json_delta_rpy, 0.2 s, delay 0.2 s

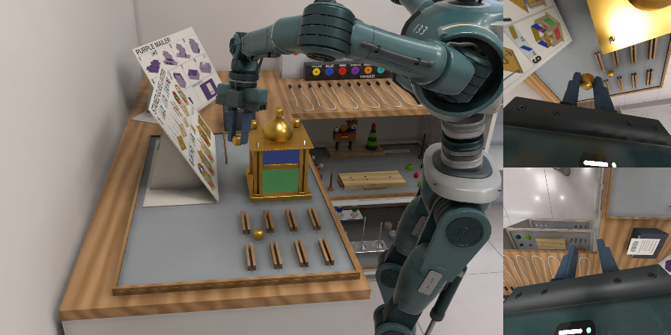R 381 -325 285, 0 0 -100, 82 57 0, 34. L 504 221 205, 6 20 -98, -97 24 -1, 23. Base. Camera 206 1215 665, 23 -86 -46, -97 -25 -1

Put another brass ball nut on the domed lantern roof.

{"left": {"position": {"x": -9.1, "y": -13.2, "z": -9.0}, "rotation": {"roll": -0.3, "pitch": -0.1, "yaw": 4.5}, "grip": 0.16}}
